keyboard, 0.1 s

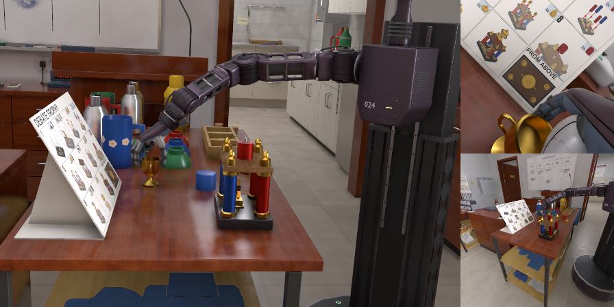R -211 414 1565, 0 100 0, -98 0 -18, 61, tips 13 3 105, 20 76 106, 5 76 106, -8 34 55, -18 33 50. Base. Camera 1245, 1 23 97, 100 -5 0

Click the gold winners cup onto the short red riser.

> x7 thumb 0 1 0 index 0 -1 0 middle 0 -2 0
